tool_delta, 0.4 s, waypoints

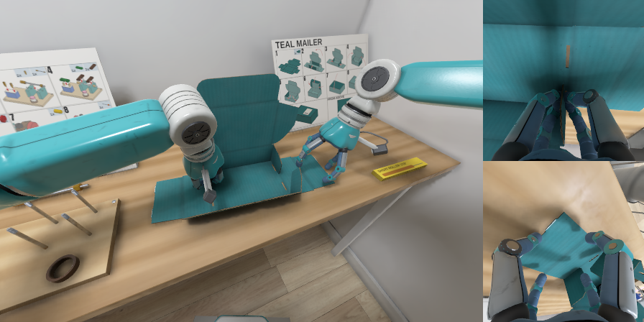R 193 316 324, -34 94 -9, -91 -35 -24, 86, tips 0 -50 123, 50 0 123, 0 50 123, -49 0 123. L -81 330 290, -1 96 29, -48 25 -84, 0, tips 0 7 119, 6 0 123, 0 -6 122, -10 0 123. Base. Head 1 43. Camera 1169, 0 68 73, 100 0 0

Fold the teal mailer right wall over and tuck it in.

R500497506500500500501t500500500i500500500m500500500r500500500 L501505511498500500499t500495498i484500490m500515491r516500491 B500500500 E500500
